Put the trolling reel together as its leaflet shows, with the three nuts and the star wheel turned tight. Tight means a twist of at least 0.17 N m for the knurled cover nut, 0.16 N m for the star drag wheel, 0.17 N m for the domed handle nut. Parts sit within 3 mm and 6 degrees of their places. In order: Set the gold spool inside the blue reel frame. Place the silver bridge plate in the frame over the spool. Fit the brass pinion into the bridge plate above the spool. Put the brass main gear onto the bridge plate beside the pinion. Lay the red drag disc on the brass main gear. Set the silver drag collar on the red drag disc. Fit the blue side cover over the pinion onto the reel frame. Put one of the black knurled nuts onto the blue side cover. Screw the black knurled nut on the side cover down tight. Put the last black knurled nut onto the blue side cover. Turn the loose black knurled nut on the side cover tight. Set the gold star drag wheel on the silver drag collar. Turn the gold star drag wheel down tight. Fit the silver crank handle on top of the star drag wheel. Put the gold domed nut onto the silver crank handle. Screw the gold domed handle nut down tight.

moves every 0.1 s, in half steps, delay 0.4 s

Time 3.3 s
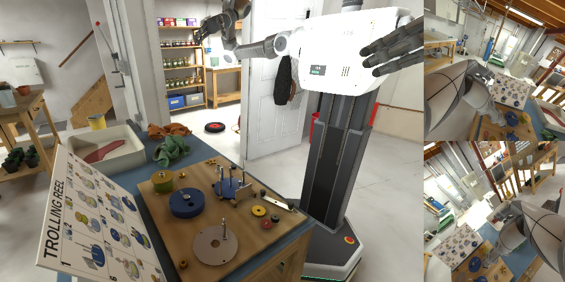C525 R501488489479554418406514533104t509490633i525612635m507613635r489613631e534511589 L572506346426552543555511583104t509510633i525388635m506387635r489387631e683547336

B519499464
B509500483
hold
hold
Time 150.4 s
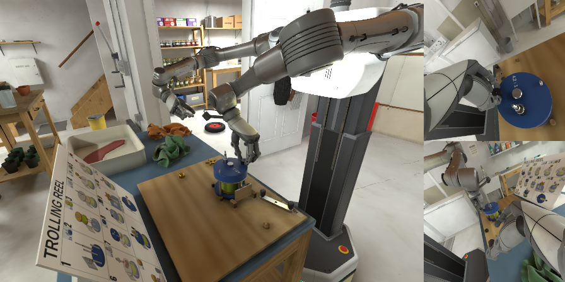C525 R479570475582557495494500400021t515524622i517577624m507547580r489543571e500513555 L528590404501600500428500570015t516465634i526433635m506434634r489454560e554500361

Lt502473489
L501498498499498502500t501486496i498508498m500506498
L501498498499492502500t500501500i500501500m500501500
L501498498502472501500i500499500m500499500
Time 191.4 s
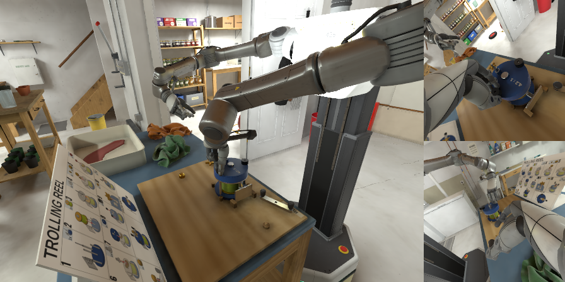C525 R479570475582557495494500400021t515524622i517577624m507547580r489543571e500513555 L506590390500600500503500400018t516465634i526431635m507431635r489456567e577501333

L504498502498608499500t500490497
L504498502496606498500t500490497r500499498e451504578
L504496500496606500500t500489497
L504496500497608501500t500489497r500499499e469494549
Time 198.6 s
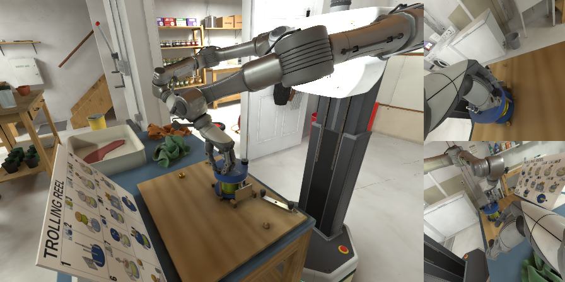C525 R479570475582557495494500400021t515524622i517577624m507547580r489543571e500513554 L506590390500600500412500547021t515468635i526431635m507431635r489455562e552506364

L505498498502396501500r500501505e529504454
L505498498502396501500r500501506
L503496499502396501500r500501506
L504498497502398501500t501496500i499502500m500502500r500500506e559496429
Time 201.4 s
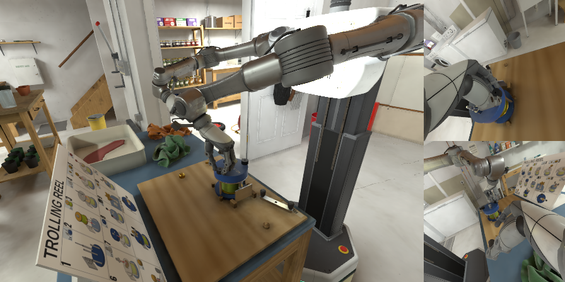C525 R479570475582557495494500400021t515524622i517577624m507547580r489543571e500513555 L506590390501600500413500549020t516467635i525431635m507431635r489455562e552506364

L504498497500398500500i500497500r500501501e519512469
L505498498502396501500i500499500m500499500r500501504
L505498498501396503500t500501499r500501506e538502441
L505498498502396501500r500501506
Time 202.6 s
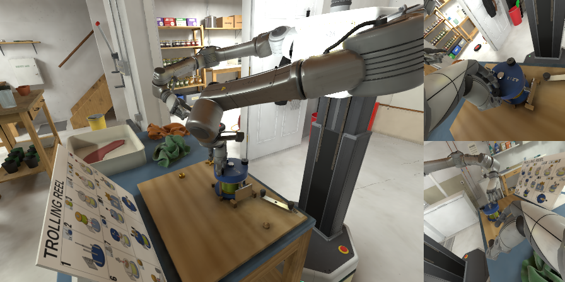C525 R479570475582557495494500400021t515524622i517577624m507547580r489543571e500513554 L506590390501600499488499401021t515468634i525430635m507431636r489456572e573506337

L504498500499538502500t500494498m500504499
L503498499500572500500t500494498r500500497e450520553
L502498501500590500500t500494499r500500497
L502498501498598499500t500493498i500503499m500505498r500500497e431514582
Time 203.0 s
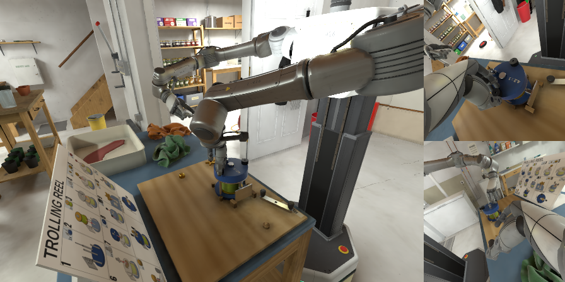C525 R479570475582557495494500400021t515524622i517577624m507547580r489543571e500513554 L506590390501600500492500400019t516467634i526431635m507431635r489457571e575505335

L502498501498600499500t500492498i500504499r500500497
L502498501498600499500t500490498r500500497e445504580
L504498500497600501500t500490497i500505499r500499497
L504498500497600501500t500490497m499505498r500499497e466496557
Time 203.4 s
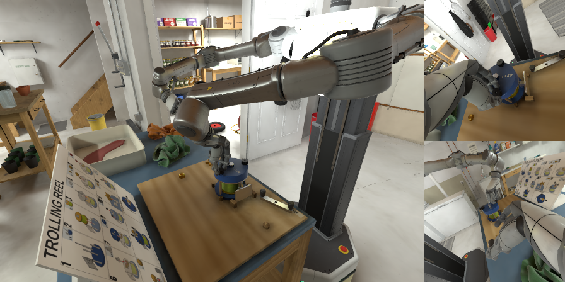C525 R479570475582557495494500400021t515524622i517577624m507547580r489543571e500513554 L506590390500600501441500419019t516467634i525431635m507432635r489457567e566508344

L503498499497602501500t500490497i499504499
L503498499497598501500t500492498i499503499m500504499
L503498499497582501500t500498500i500501500m501501500r500500501e485488522
L503498499497558501500t500501500i501500500m501500500
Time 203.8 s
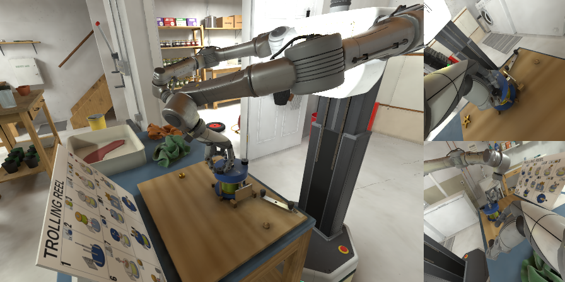C525 R479570475582557495494500400021t515524622i517577624m507547580r489543571e500513554 L506590390500600501402500482018t516466634i526432635m507432635r489456563e556509358

L503498499500518500500i500499500m500499500
L503498499500478500500t500501500
L503500499499438502500t500501500i500499500m500499500
L503500499499410502500t500503500i500497500m500497500e504514497
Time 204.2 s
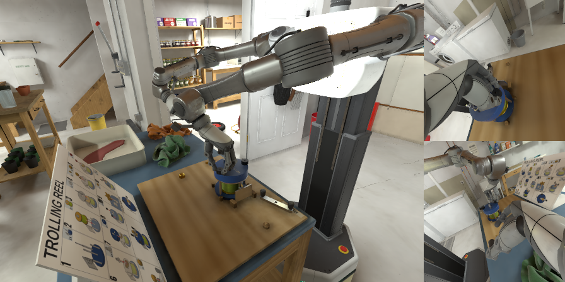C525 R479570475582557495494500400021t515524622i517577624m507547580r489543571e500513554 L506590390500600500412500547019t516467634i526432635m507432635r489456562e552507364

L504498497500400500500m500497499
L504496497502400501500
L505498498502398501500t500501500m500499500r500501503e529512454
L505498498502398501500t500501500i500499500r500501505
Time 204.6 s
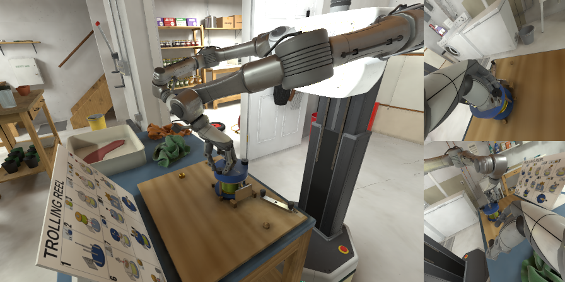C525 R479570475582557495494500400021t515524622i517577624m507547580r489543571e500513554 L506590390500600500402500522022t515468634i526430635m507430635r489455563e553507364

L505498498502398501500m500499501r500501506e548500434
L505498498502398501500t500498500i500501500m500501500r500500506
L505496498502402501500t501495500i500504500m500505500e560492431
L505496498504414502500
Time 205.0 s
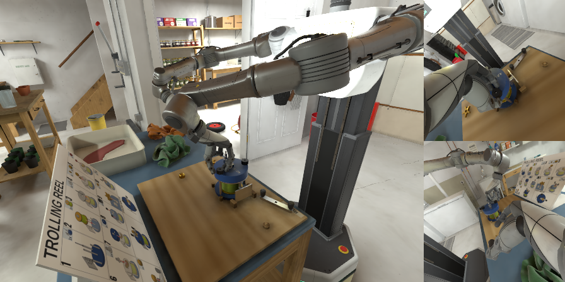C525 R479570475582557495494500400021t515524622i517577624m507547580r489543571e500513554 L505590390500600499414499448027t515471634i526428635m507427635r489456565e557509356

L504498500504446502500t501496500i500504500m500505500
Lt500501500i500504500m500501500
Lt500497499i499501500m500502499
L503498499t501492498i499501500m499503499r500500498
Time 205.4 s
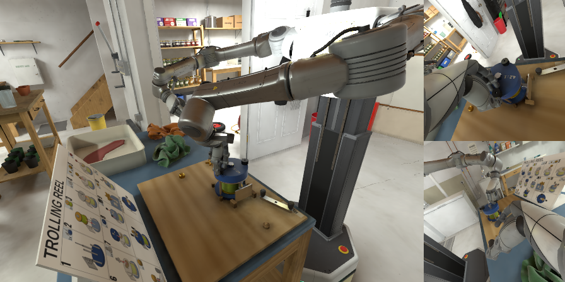C525 R479570475582557495494500400021t515524622i517577624m507547580r489543571e500513555 L506590390501600499472499404022t515468634i526430635m507430635r489457571e569507341

L503498499500506500500t501491498i499501499r500500497
L503498499500536500500t501493498r500500497e470508530
L503498499499568502500t500493499i500503499m500503499r500500497
L502498501500586500500t500493498i500504499r500500497e437516569
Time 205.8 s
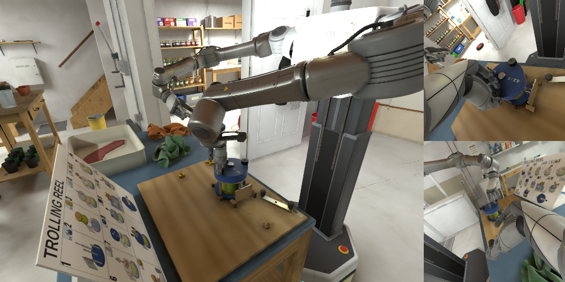C525 R479570475582557495494500400021t515524622i517577624m507547580r489543571e500513554 L506590390500600500487500401020t515469634i526432635m507432635r489456571e574507336

L502498501498592499500t500492498m500504498r500500497
L502498501498594499500t500491498i499504499m500505498r500500497e442508578
L504498502498596499500t500491498i499505499r500499497
L504498500498596499500t500491497r500499497e455502569
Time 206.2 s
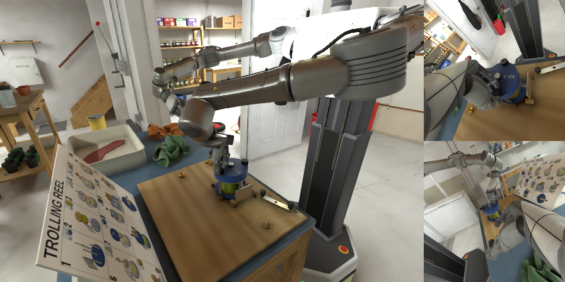C525 R479570475582557495494500400021t515524622i517577624m507547580r489543571e500513554 L506590390500600500454500411018t516466634i525432635m506432635r489456568e569508341

L503498499497596501500t500491497r500499497
L503498499497596501500t500491497e474494545
L504498500498592499500t500493498i500503499m500503499r500499499
L504498500498578499500t500498500i500501500m500501500r500500501
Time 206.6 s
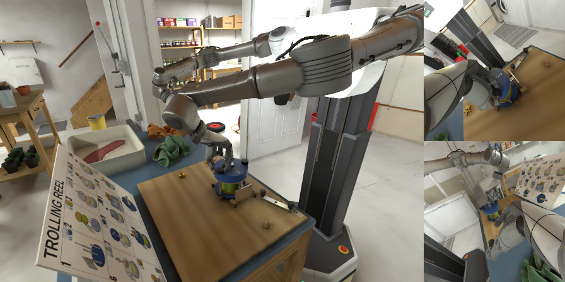C525 R479570475582557495494500400021t515524622i517577624m507547580r489543571e500513554 L506590390500600501407500462017t516466634i525432635m506433635r489456564e558510355

L503498499499556502500t500500501i500499500m500499500e492488512
L503498499499522502500t500501500
L503498499499486502500i500499500m500498500
L503500499500448500500t500500499
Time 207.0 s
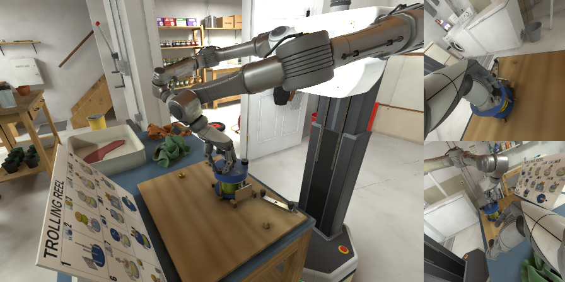C525 R479570475582557495494500400021t515524622i517577624m507547580r489543571e500512554 L506590390501600501405500530017t516466634i526432635m506433635r489455561e553508363

L504500497500418500500t500502500i500497500m500497500
L504500497500408500500m500497500e509516487
L504498497500408500500r500501502
L505496498502424501500t500502500i500499500r500501504
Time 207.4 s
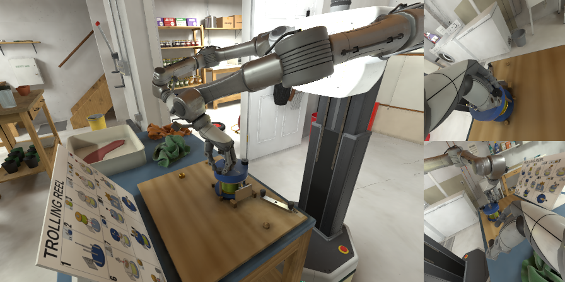C525 R479570475582557495494500400021t515524622i517577624m507547580r489543571e500512554 L506590390500600500407500536021t516468634i526430636m506431635r489455562e552506364

L505496498502446501500i500499500r500501505
L503498499502472501500m501499500r500500505
L503500499500490500500t500501500r500500504
L502498501500498500500r500500503
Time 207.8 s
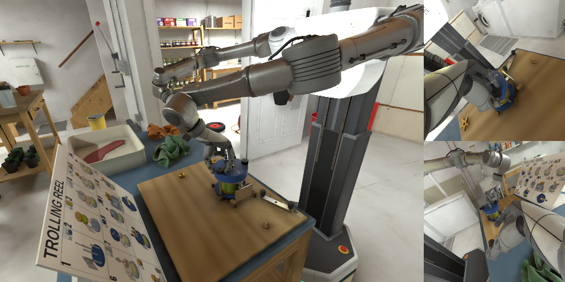C525 R479570475582557495494500400021t515524622i517577624m507547580r489543571e500513554 L505590390500600499405500470026t515470634i526428636m506428635r489456564e555509360

Le493498510
L504498500r500500501
Lr500500501
Lt500499500i500502500m500502500
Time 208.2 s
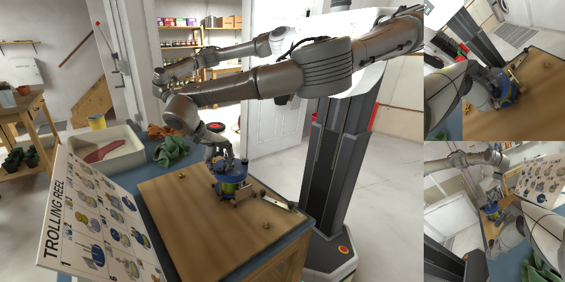C525 R479570475582557495494500400021t515524622i517577624m507547580r489543571e500513555 L506590390500600499412500453028t515471634i526427636m507427635r489456569e558510355

Lt501496500i500505500m500505500
L503496499i500505500
Lt501496500i500506500m500505500
L503496499500498500500t500497500i500501500m500502500
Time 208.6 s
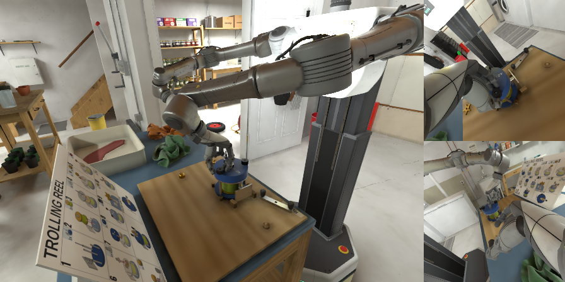C525 R479570475582557495494500400021t515524622i517577624m507547580r489543571e500513554 L506590390500600500412500453028t515471634i526427636m507427635r489456571e558509356

Lt501497500m500500499
L503498499500498500500t501491498i499507498m499506498r500500499
Lt502480493i498513496m499512495r500500497
L504498500500506500500t503471488i497518494m499516493
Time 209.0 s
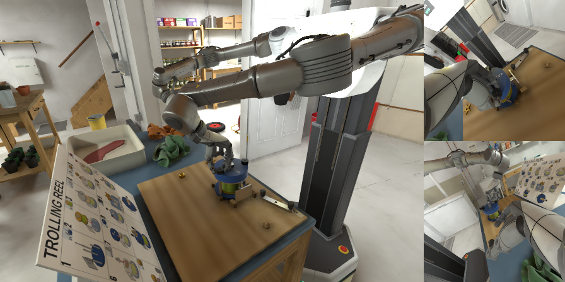C525 R479570475582557495494500400021t515524622i517577624m507547580r489543571e500513554 L506590390500600500412500453020t516468634i526432636m507431636r489456571e558509356

L504498500502530501500t503472488i497516494r500500497
L503498499500556500500t502474490i497515495m500514494r500500497
L503496499499576502500t502478492i498514496m500512496r500500497e473496542
L504496500499586502500t502475491i498515495m500513495r500500497
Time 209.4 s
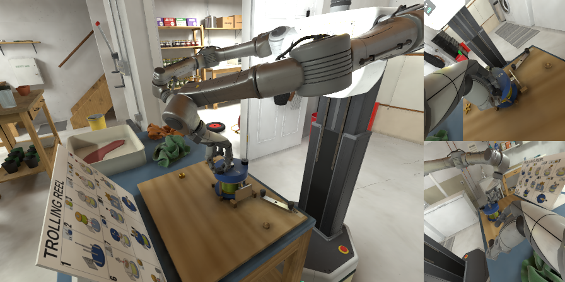C525 R479570475582557495494500400021t515524622i517577624m507547580r489543571e500513554 L506590390500600500412500452016t516465634i526433636m506433635r489456569e558509355

L503498499500574500500t502472489i497517494m499514494r500499497
L503498499498554499500t502471488r500499497e486494524
L503498499497528501500t502472488r500499497
L503498499499510502500t502472489
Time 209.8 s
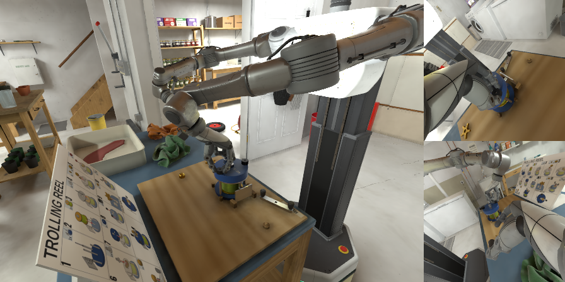C525 R479570475582557495494500400021t515524622i517577624m507547580r489543571e500513555 L506590390500600501400500496015t516465634i526433636m507433635r490456566e555509361

Lt502472489r500499498
Lt502472489
L503498499500498500500t501478492i498513495m501510495
L503498499500494500500t500492498i499505499m500503499
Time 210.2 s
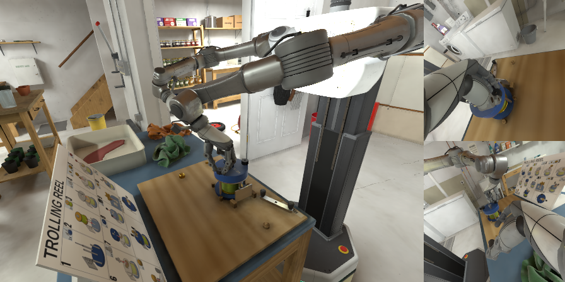C525 R479570475582557495494500400021t515524622i517577624m507547580r489543571e500513554 L506590390500600500404500529015t516465634i525433636m505434635r489455562e553507364

L504498497500486500500t500501500i500499500m499500500r500501501
L504498497500462500500m499500500
L504498497500438500500i500499500m500499500
L504498497502428501500t500500499e511510483
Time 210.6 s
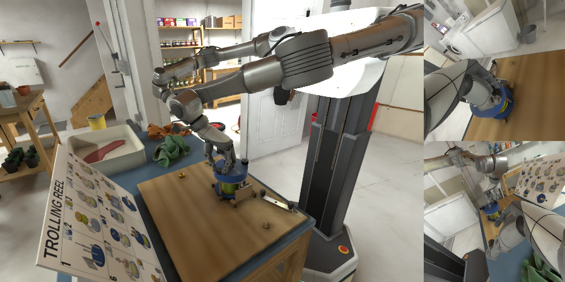C525 R479570475582557495494500400021t515524622i517577624m507547580r489543571e500513554 L506590390500600500404500528015t516465634i525433636m506434635r489454561e553508364

L505500498502430501500t500496499i500505498m502503498r500501510
L504498500500440500500t501484496i499511497m502509497r500501507
L505498498500454500500t503473491i498515495m501514494r500500503
L503498499502472501500t503470488i497515495m499516493r500500497e510500489
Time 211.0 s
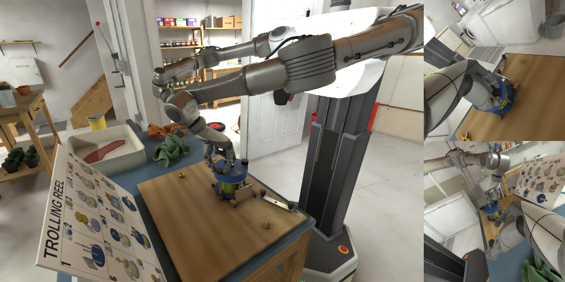C525 R479570475582557495494500400021t515524622i517577624m507547580r489543571e500513554 L506590390500600500400500494020t516467634i525431636m505432636r489455561e554509362

Lt503470488m499516493r500500497
L504498500500496500500t503470488r500500497
Lt503471488r500499497
Lt503470488
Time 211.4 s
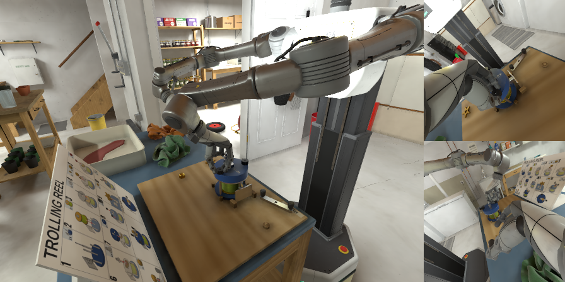C525 R479570475582557495494500400021t515524622i517577624m507547580r489543571e500513555 L506590390500600500411500455016t516466634i526434635m507433635r490456567e557510356

L503498499502504501500t504470488r500499497
L503498499502520501500t504470488
L503498499500536500500t504470488r499499498
L503498499499550502500t504470488r499499499
